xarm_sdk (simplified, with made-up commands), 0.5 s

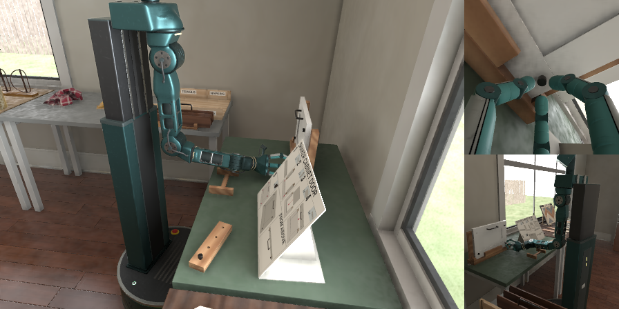R 541 168 68, 97 23 0, 20 -84 50, 23, tips 0 -19 153, 17 10 152, -17 10 153. Base. Camera 688 -969 712, -30 83 -47, 94 35 2
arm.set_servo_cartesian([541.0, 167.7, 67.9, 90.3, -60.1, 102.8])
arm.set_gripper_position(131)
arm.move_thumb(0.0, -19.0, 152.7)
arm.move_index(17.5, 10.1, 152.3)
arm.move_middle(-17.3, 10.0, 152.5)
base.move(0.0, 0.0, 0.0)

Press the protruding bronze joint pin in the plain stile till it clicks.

arm.set_servo_cartesian([546.2, 168.6, 67.9, 90.2, -60.1, 102.8])
arm.set_gripper_position(34)
arm.move_thumb(0.0, -11.0, 152.7)
arm.move_index(10.2, 6.2, 152.4)
arm.move_middle(-9.3, 5.0, 152.6)
base.move(0.2, 0.0, 0.0)
